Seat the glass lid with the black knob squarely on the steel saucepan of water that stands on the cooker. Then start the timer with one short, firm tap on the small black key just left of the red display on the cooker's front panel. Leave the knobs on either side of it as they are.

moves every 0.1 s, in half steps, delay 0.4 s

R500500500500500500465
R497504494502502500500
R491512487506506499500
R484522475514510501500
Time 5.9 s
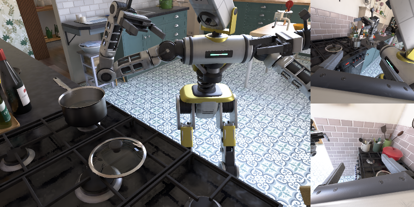C531 R496546440556526421427470438110e439599492 L583560440402516515515503599110e665615450

R476532462520516502500
R471542452524520502500
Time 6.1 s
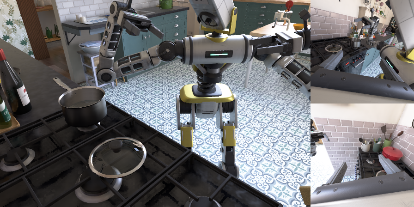C531 R496546440556526421427470438095e439599492 L583560440402516515515503599110e665615450

R467548447526522502500
R463550445528522501500
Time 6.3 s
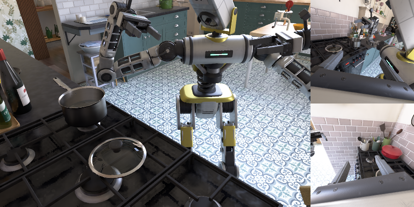C531 R494548438554528421425472439075e440600492 L583560440402516515515503599110e665615450

R463552445528524501500
R464552443528524501500
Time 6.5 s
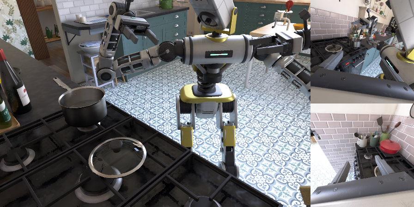C531 R492551435550534420423476441075e439598493 L583560440402516515515503599110e665615450

R464554443526524502500
R464556443526524504500
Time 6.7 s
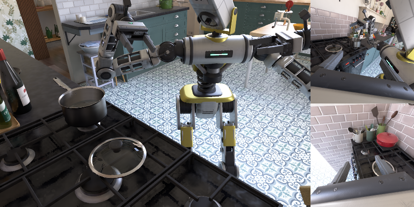C531 R489556429544542420418481445075e439597494 L583560440402516515515503599110e665615450

R464558441528524501500
R464560441528524501500
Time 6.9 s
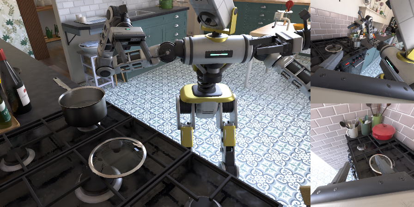C531 R484564421535553423413488453075e438594496 L583560440402516515515503599110e666615450

R466562441528522501500
R468566439526522502500
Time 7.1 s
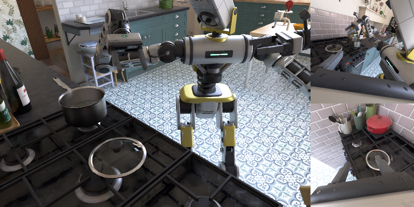C531 R480570415528561426409492459075e437589497 L583560440402516515515503599110e666615450

R468572437526522502500e526402461
R474574438524520502500e529424445
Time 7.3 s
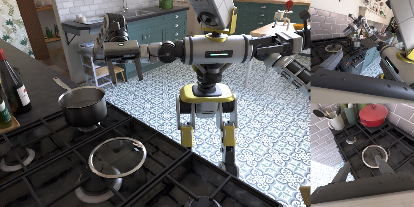C531 R476576408521569431406495467075e437582498 L583560440402516515515503599110e666615450

R481572444520518500500
R488558457514514501500
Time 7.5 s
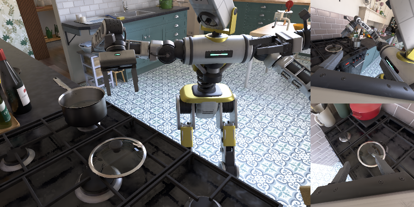C531 R472583402515577437403498475075e437571498 L583560440402516515515503599110e666615450

R495542472508508501500
R498524484504504500500
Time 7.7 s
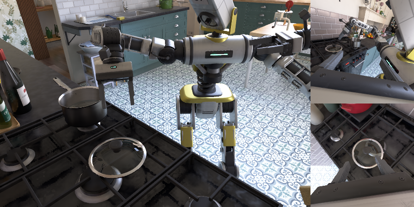C531 R468592395509583445402499483075e440560494 L583560440402516515515503599110e666615450

hold
hold
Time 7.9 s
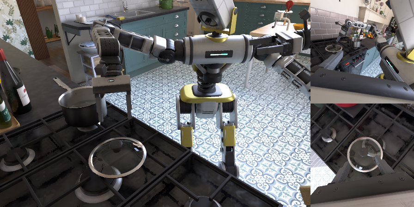C531 R466599389505587451401500489075e444553487 L583560440402516515515503599110e666615450

hold
hold
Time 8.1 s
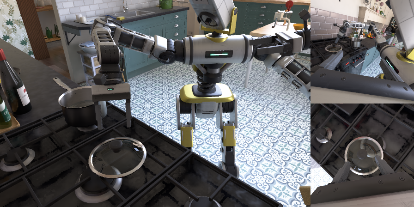C531 R466603387504588453400500491075e446551483 L583560440402516515515503599110e666615450

R501510494
R501520488
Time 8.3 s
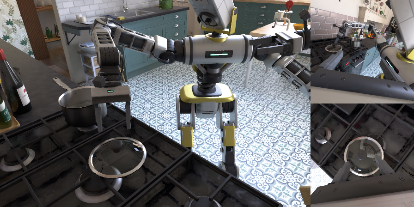C531 R466604386504588453400500492075e446551482 L583560440402516515515503599110e666615450

R502530480
R502538478
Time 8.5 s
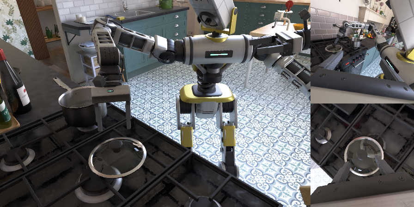C531 R466604386504588453400500492075e446551482 L583560440402516515515503599110e666615450

R502538478
R502534480
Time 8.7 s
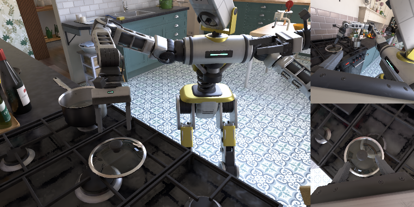C531 R466604386504588453400500492075e446551481 L583560440402516515515503599110e666615450

R502530484500500500500
R501524488
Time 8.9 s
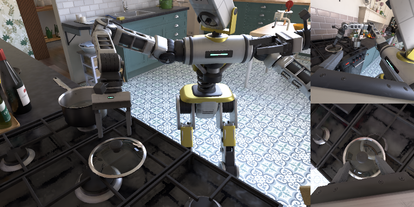C531 R466609383504588453400500492075e447551479 L583560440402516515515503599110e666615450

R501512494
hold
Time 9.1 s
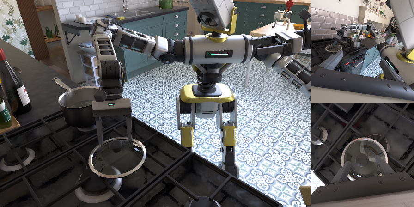C531 R466613381504588453400500492075e448551476 L583560440402516515515503599110e666615450

R500500500
hold
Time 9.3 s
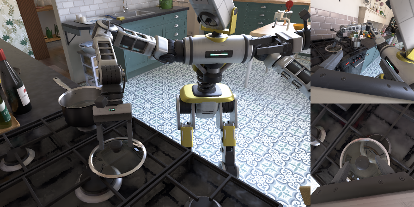C531 R466616379504588453400500492075e449551474 L583560440402516515515503599110e665615450

R500500500500500500460
R500500500500500500460
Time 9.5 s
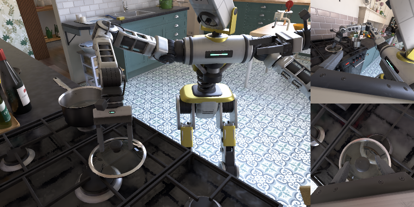C531 R467617378504588453400500492075e449552473 L583560440402516515515503599110e666615450

R500500500500500500460
R500500500500500500490
R500498500500500500490
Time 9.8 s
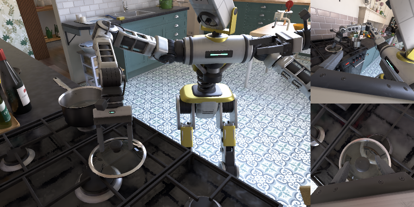C531 R467617378504588453400500492075e449552473 L583560440402516515515503599110e666615450

R498484502500504500490
R495466507500508500500
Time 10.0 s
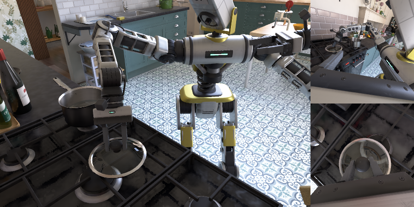C531 R467617378504588453400500492040e449552473 L583560440402516515515503599110e666615450

R493438511500512500500
R489418515500518500500
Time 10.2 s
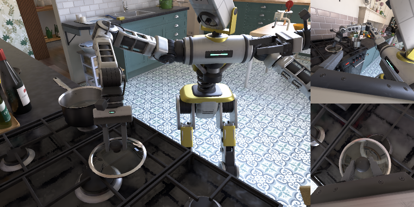C531 R467617378504588453400500492040e449552473 L583560440402516515515503599110e666615450

R484404522500522500500e503474528
R479402530500524502500
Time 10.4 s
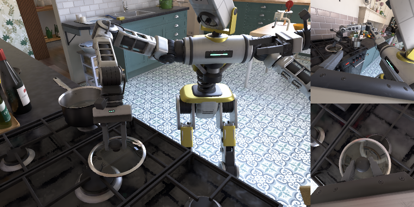C531 R466615379503588453400500494040e449551473 L582560440402516515515503599110e666615450

R470414541500526502500
R463432552500528500500
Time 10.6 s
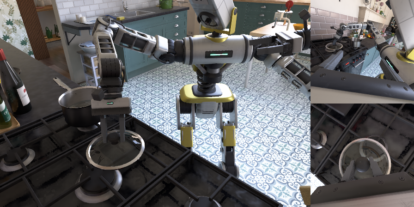C531 R465610380502588453400500497040e449549475 L582560440402516515516503599110e665615450

R457454558500530500500
R454472563500534500500
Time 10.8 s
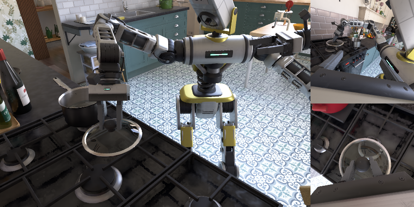C531 R463597383497589454400500508040e450546478 L583560440402516515516503599110e665615450

R449486571500536500500
R443494582500538500500
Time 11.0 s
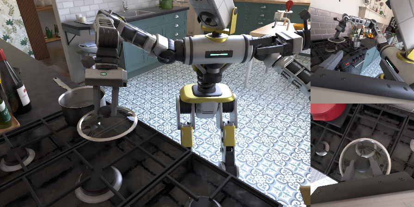C531 R460589388491589454402500518040e450543482 L583560440402516515516503599110e665615450

R440498588500538500500
R438500590500538500500e473560557
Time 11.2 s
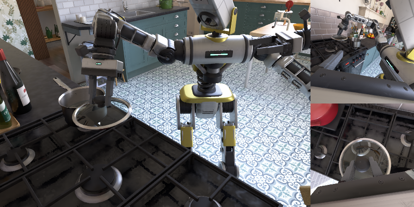C531 R456585393488588455404500526040e449543488 L583560440402516515516503599110e665615450

R440500586502536500500
R445502582502536500500
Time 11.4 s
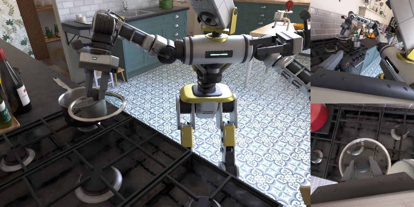C531 R451583400482588457408500539040e447545494 L583560440402516515516503599110e665615450

R454502571502538502500
R462502560502536502500
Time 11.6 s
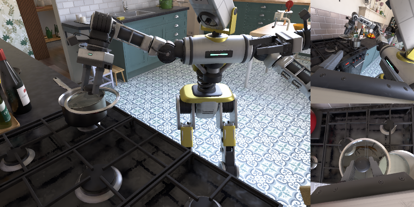C531 R443583412475588460416501555040e444550501 L583560440402516515516503599110e665615450

R460506562502526502500
R456512566500514500500
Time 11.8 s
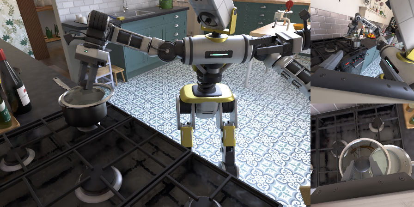C531 R436583421470588464424501565040e441557507 L582560440402516515516503599110e665615450

R465512556500508500500
R477512536500508500500
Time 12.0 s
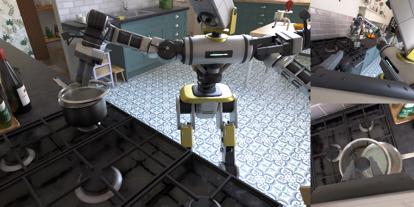C531 R431583428465588469435500576040e441559512 L582560440402516515516503599110e665615450

R489508515
hold
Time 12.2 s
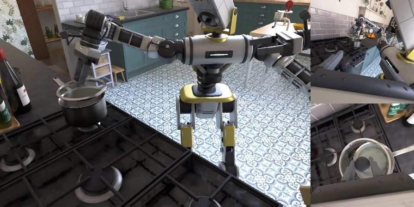C531 R427584435462588473441500581040e442558517 L583560440402516515516503599110e665615450

hold
hold
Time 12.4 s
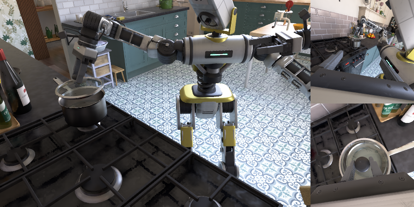C531 R424586440462588473443500582040e444557524 L582560440402516515516503599110e665615450

R502498500
hold
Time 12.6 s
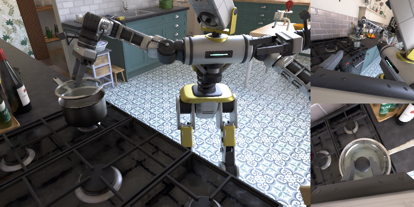C531 R422587442461588474444500583040e445557526 L582560440402516515516503599110e665615450

hold
R502496500
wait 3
R502510500
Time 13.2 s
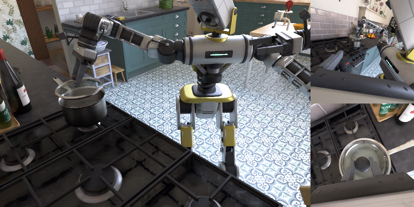C531 R423587442461588474444500583040e445557526 L583560440402516515515503599110e665615450

R502520500
R502522500
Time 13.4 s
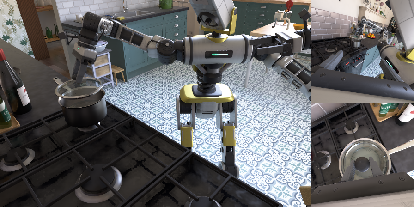C531 R423587442461588474444500583040e445557526 L583560440402516515515503599110e665615450

R502522500
R502520500
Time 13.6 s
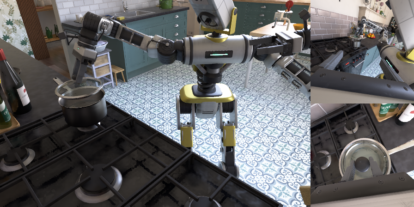C531 R423587442461588474444500583040e445557526 L583560440402516515515503599110e665615450

R502518500
R500514500
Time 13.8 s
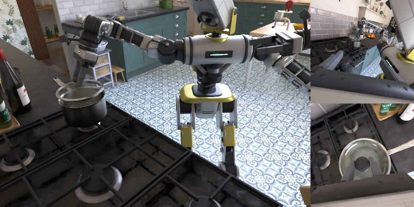C531 R423590442461588474444500583040e445557526 L582560440402516515515503599110e665615450

R500512502
R500508502
